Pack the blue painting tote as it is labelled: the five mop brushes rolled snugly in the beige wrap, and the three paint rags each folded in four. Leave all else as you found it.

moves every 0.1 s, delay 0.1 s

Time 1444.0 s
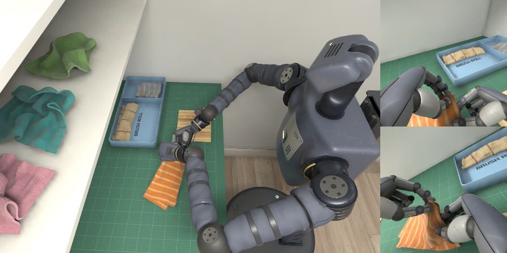C552 R483747415480544412407519531000t515536625i525551626m507551626r490540566l479539559e573709503 L475736412501584554598509485000t516459623i523444625m506445624r490457556l478459550e513687303

Rm499491495r500500497l501501497 Li500505499
Rr500500497
Rr500500497l500500498 Lt500492497
Rr500500497l500500498
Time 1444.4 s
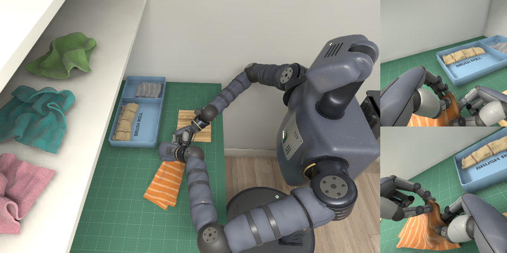C552 R483747415480544412407519531000t515536625i525550626m507550627r490540562l479540555e573709503 L475736412501584554598509485000t516460623i524445625m506445624r490457556l478459550e513687303

Rl500500498 Lt500491497
Rr500501497l500501498
Rl500501498 Lt500492498
Lt500493498i499503498m500503499
Rr500501499l500501499 L500499499t500495498
Rl500501499 Lt500498499i499501499m500501500r500501502l500501501
Rr499501499 Lt499503500i500498500m500497500r500502506l501502505
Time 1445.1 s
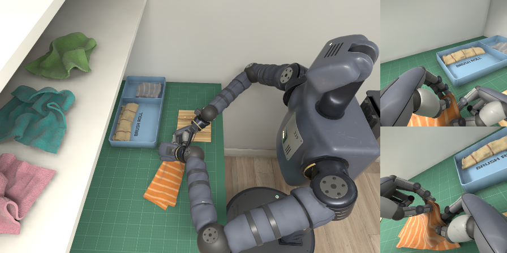C552 R483747415480544412407519531000t516537625i525550626m507550627r490541557l478541552e573709503 L475736412501584554598509485000t516460623i524445625m506445624r490457556l478459550e513687303

Rr499501499 L500499500t499505501i500496501m500495501r500504507l500501506
Lt499508501i500493501m500493501r500502507l501501505
Rr500501499 Li500495501
L500499499r500499503l500500502
